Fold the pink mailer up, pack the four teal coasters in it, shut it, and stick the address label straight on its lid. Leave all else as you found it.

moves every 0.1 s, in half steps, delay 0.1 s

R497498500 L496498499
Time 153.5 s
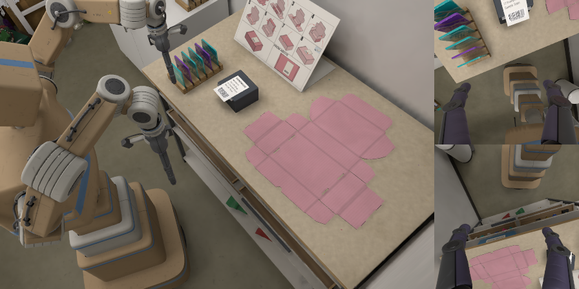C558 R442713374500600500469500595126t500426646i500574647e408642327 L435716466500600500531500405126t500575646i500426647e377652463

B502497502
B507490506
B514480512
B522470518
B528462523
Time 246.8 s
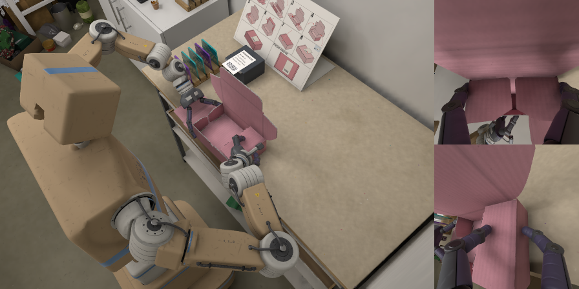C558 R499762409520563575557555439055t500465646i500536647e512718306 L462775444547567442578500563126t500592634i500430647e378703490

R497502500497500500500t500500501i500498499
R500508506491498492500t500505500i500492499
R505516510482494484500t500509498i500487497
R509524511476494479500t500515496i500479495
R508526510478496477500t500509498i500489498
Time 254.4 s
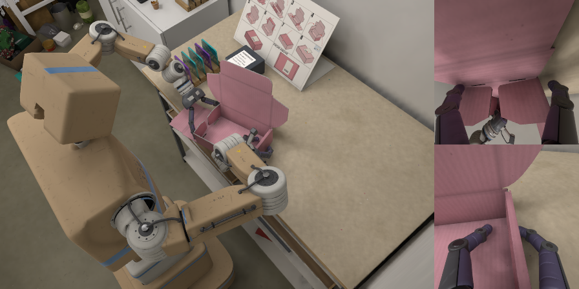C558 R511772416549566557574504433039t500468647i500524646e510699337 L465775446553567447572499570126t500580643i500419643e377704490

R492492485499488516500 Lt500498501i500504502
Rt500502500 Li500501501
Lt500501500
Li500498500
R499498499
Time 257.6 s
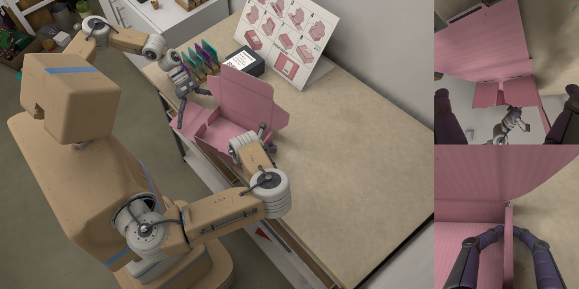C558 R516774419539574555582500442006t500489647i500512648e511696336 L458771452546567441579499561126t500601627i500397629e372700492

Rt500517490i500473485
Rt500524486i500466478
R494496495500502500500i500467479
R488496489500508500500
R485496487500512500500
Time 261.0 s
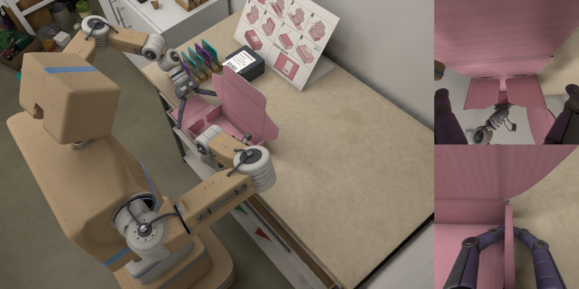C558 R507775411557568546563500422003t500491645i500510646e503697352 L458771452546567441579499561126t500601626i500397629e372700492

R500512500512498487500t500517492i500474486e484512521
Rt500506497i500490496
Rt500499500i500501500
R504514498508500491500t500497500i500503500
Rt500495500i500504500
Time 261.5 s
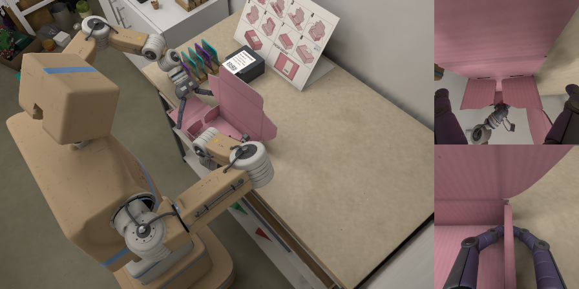C558 R507774412557566548564500423006t500489645i500512646e501695354 L458771452546567441579499561126t500601626i500397629e373700492

Rt500490500i500509500
hold
hold
R503514494i500502500
R503518494507500490500
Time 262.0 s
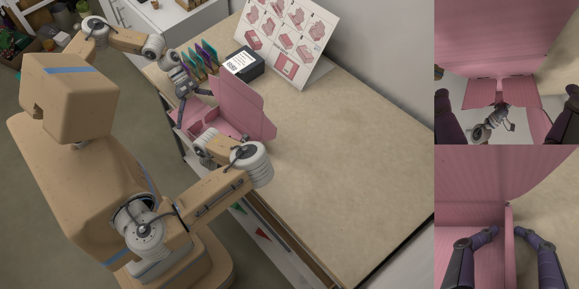C558 R507774412558565549564501423026t500479645i500521646e501695354 L458771452546567441579499561126t500601627i500397629e372700492

R503522494508500488500
R503524494
R503528494
R505528494509502487500t500500501
hold
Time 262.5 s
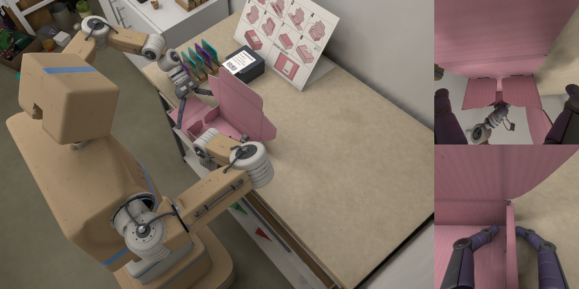C558 R506775412557566549565500424026t500479645i500521646e501695354 L458771452546567441579499561126t500601627i500397629e373700492

hold
hold
R505512494511502485500t500497500i500503500
R505500494509500487500t500496499
R505488497511498488500
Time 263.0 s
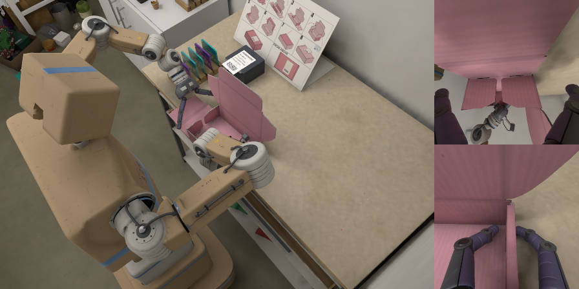C558 R506775412556566549566500425029t500477646i500522646e501694354 L458771452546567441579499561126t500601627i500397629e373700492

R503478497508498491500t500498500e496490507
R495480490506492503500t500500501e514474478
R491486484504486514500
R489490477503482521500t500501500
R487490478501482523500
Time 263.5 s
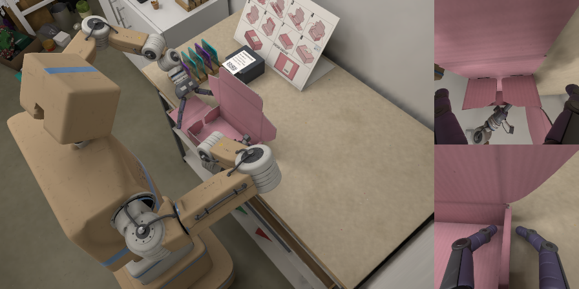C558 R505771410550567555570506429032t500475646i500524646e505690349 L458771452546567441579499561126t500601627i500397629e372700492

R489490488502488515500
hold
hold
hold
L496506483500496500500
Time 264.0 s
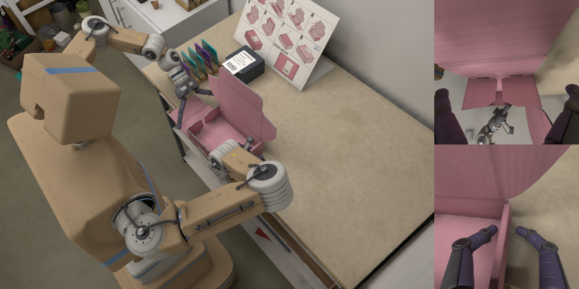C558 R504771408540571558574512434032t500476646i500524646e510688336 L458771452546567441579499561126t500601627i500397629e372700492

L495514469500494500500
L498516463503492500500
L504514463501492501500
L514508467500494500500
L518504471
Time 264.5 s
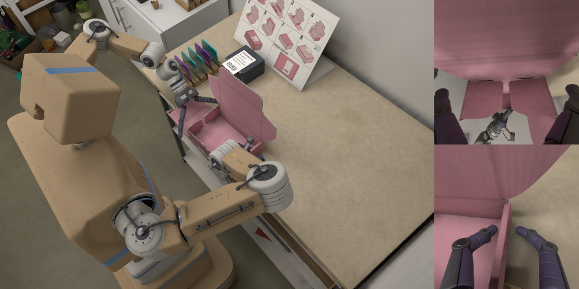C558 R504771408540571558574512434032t500476646i500524646e510688336 L458774445549567444576499565126t500601626i500397629e372703492

L515502481
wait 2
Li500501500
Lt500497502i500505504
Lt500499500i500501500
Lt500496503i500506504
Lt500497503i500503501
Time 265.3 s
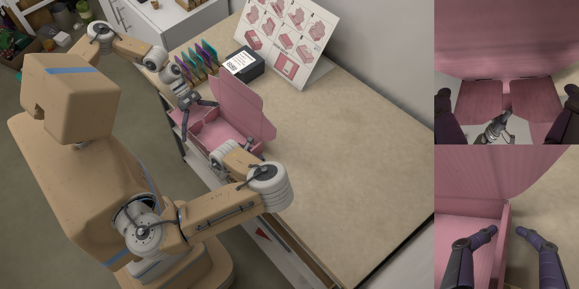C558 R504771408540571558574512434032t500476646i500524646e511688336 L461775442549567444575499566126t500600627i500400631e375704491

Lt500495504i500505504
Lt500496504i500503502
L500498497t500497502i500507504
Lt500499501i500501500
Lt500495503i500506503
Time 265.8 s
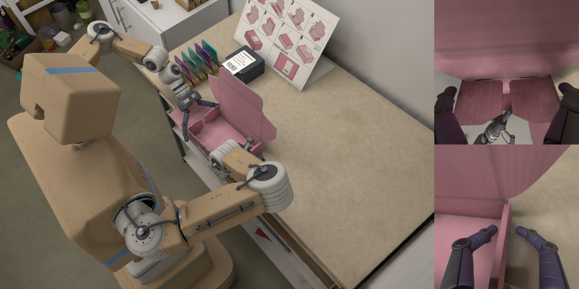C558 R504771408540571558574512434032t500476646i500524646e511688336 L461775442549567444575499566126t500594632i500408635e375704491

Lt500498502i500501500
Lt500500501i500506503
Lt500499502i500501501
Lt500498501i500505503
Lt500492505i500513507
Lt500498501i500499500
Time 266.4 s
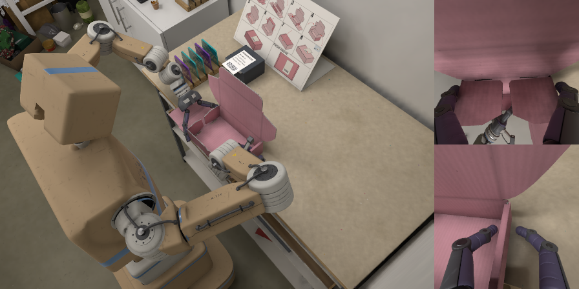C558 R504771408540571558574512434032t500476646i500524646e511688336 L461775442549567444575499566126t500590636i500414638e375704491

Lt500501500
Lt500498501i500504502
Lt500491505i500516507
Lt500488506i500521508
Lt500487506i500521508
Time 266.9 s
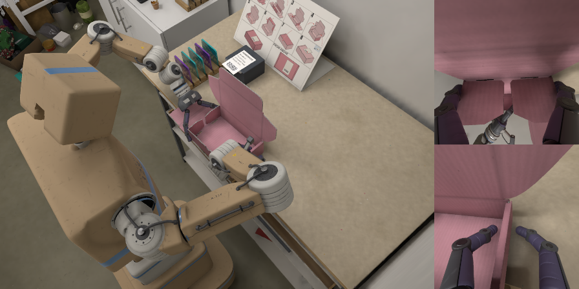C558 R504771408540571558574512434032t500476646i500524646e511688336 L461775442549567444575499566126t500586638i500418641e375704491

Lt500484507i500526508
L500498497t500484507i500526508
Lt500483507i500527508
hold
hold
R499496499500502500500 L501498501500502500500
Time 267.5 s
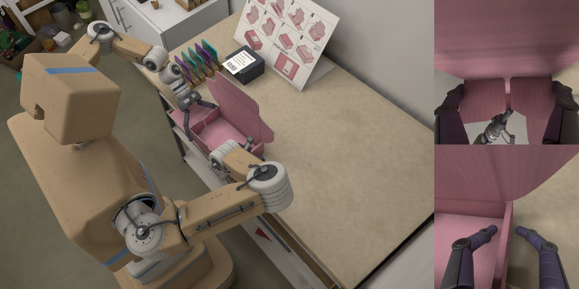C558 R504771408540571558574512434032t500476646i500524646e511688336 L461775442549567444575499566126t500584640i500421642e375704491

R497496497500504500500 L503498505500504500500
R497496497500506500500 L505498507500506500500
R496498499500506500500 L506498508500506500500
R496498499500506500500 L506498508500506500500
R497496497500506500500 L506498505500506500500
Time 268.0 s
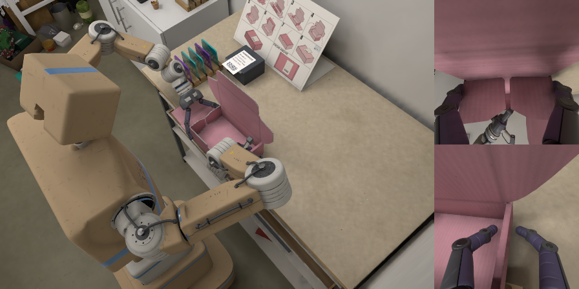C558 R504771408542571557572513432032t500476646i500524646e509688339 L462775444547567443578499563126t500583640i500420642e377704490

L503498503
hold
hold
hold
R489456488t500498500i500502500
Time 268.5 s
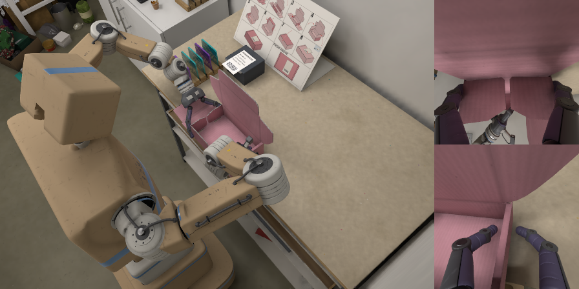C558 R503770408543571556570513430032t500476646i500524646e509687341 L463775445546567441580499561126t500583640i500420642e379704490

R483420477501498501500t500496500i500504500
R484424464512486508500t500496500e522454412
R490448454521474516500e548514320
R497458446528466523500t500497500i500504500e539566256
R503458449534462525500i500503500e501586254
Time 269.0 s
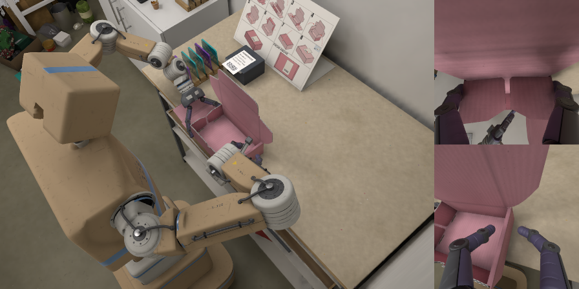C558 R500756400530568567576524440040t500471646i500528647e513680323 L463775445546567441580499561126t500583640i500420642e379703490

R509448465538464529500t500496500i500505500e470562303
R516438488536472541500i500503500
R524436503530476551500t500495500i500505500
R532432510526478555500i500503500
R536434511524480557500t500496500i500505500
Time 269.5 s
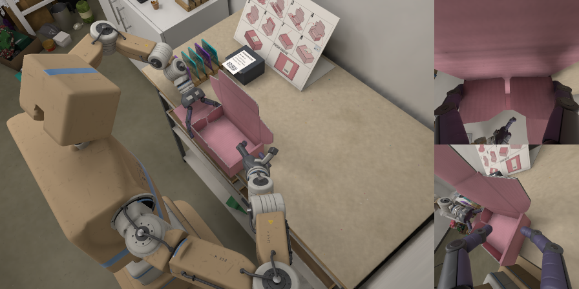C558 R504743396489549586572564472052t500465646i500534647e509693281 L463775445546567441580499561126t500583640i500420642e379704490

R535442509523480555500t500497500
R529450510517482556500
R523458510506486559500i500501500
R515466513495490560500t500501500
R512470516489492560500
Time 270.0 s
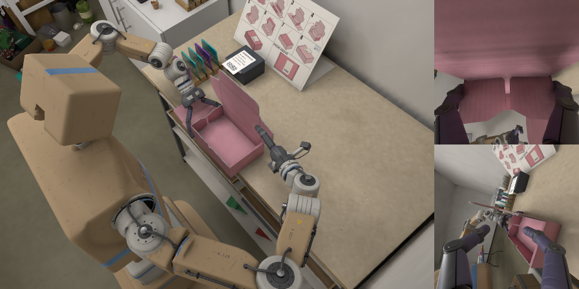C558 R512729399458524587532594489059t500462646i500537646e511696285 L463775444546567441580499561126t500583640i500420642e379704490

R510472519486494560500t500503500i500496500
R507476519486494560500t500501500i500499500
R504482522488492559500i500499500
R503486524488492559500
R492492530488494546500
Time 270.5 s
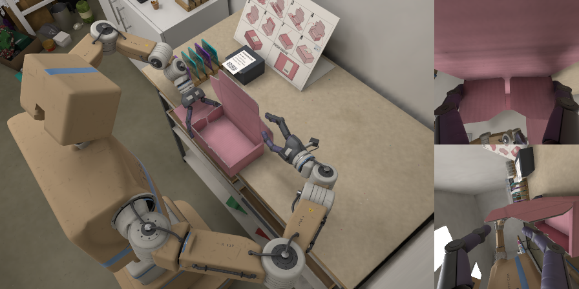C558 R514723404443507582480595478055t500464646i500536647e514703297 L463775445546567441579499561126t500583640i500420642e378704490

R477496538493498526500
R464496546
R460496547
R467498537507502490500
R483502519519502476500
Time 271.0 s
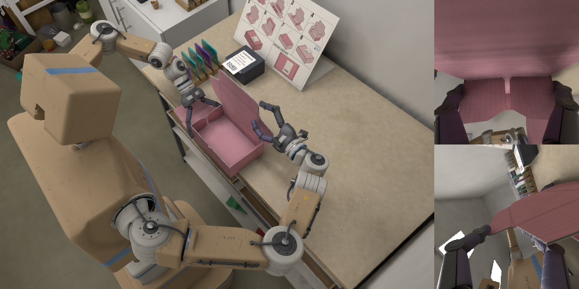C558 R507722415441501580466590473055t500464646i500536647e514708305 L463775445546567441580499561126t500583640i500420642e378704490

R493502502525504466500
R493500493528508460500
R490496491528512460500t500503500i500496500
R487498491525516463500t500507499i500491499
R485500489526518465500t500512498i500482497e495500469
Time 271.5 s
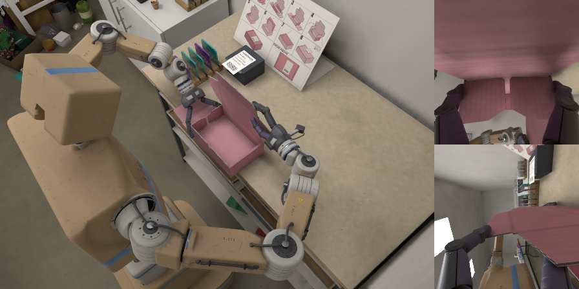C558 R505723415446501584494600496054t500465646i500536647e514708303 L463775445546567441579499561126t500583640i500421642e378704490

R487502488528522466500t500517496i500475494e494504471
R488504489531522466500t500518495i500473492
R490508491531522469500t500513497i500483495
R488514492534520468500t500508498i500494498
R490518493535518467500t500502500i500505502
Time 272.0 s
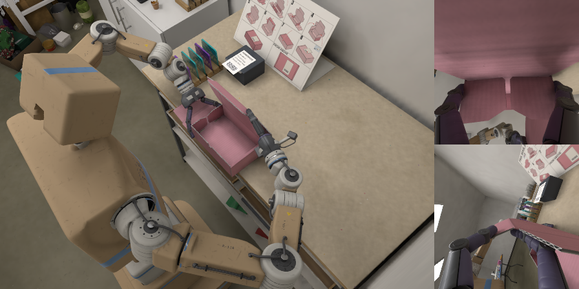C558 R502724413462491592524595519022t500476644i500514642e513710295 L463775445546567442579499561126t500584640i500421643e378704490

R491528495532514467500t500496502i500514505
R491544495531512469500t500494502i500518505
R494550497527510476500t500497501i500517505
R497546500519510488500i500517504
R500534503510508495500t500504500i500516503
